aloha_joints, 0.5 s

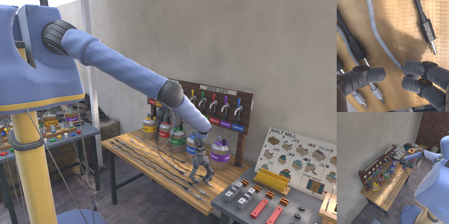R joints 53 53 -91 67 -59 -19 120, 670 -634 24, -7 -20 -98, 96 -29 -1, 26, tips 0 -23 159, 15 27 161, -15 25 160. Torso joints 937. Base. Camera -210 -1355 845, 61 73 -31, 77 -63 2
[0.927, 0.917, -1.594, 1.170, -1.036, -0.336, 2.097, 0.17, 0.000, -0.023, 0.159, 0.015, 0.027, 0.161, -0.015, 0.025, 0.160, 0.937, 0.000, 0.000, 0.000]

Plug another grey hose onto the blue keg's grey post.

[0.967, 0.950, -1.626, 1.237, -1.044, -0.341, 2.058, 0.14, 0.000, -0.023, 0.159, 0.015, 0.022, 0.160, -0.015, 0.022, 0.161, 0.937, 0.000, 0.000, 0.000]
